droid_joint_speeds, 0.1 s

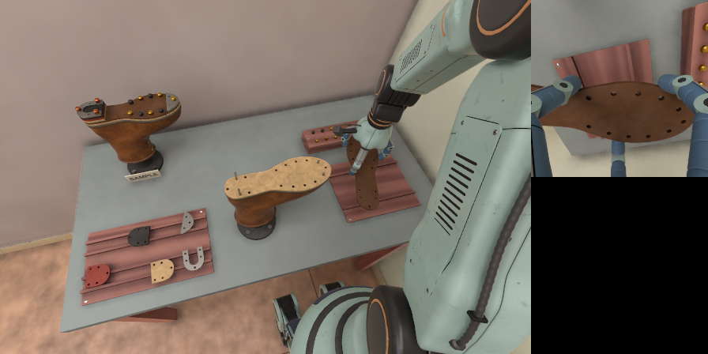R joints 23 22 117 6 33 14, 379 -169 143, 1 0 -100, 74 -67 0, 100, tips 0 -55 147, 49 28 147, -55 29 146. Torso joints 270. Base. Head -14 60. Camera 38 194 747, 49 -12 -86, -24 -97 0

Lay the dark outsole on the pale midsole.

[-0.03, -0.37, -0.05, -0.07, 0.44, 0.70, 0.40, 0.000, 0.000, 0.000, 0.000, 0.000, 0.000, 0.000, 0.000, 0.000, 0.000, 0.000, 0.000, 0.00, 0.00, 0.00]
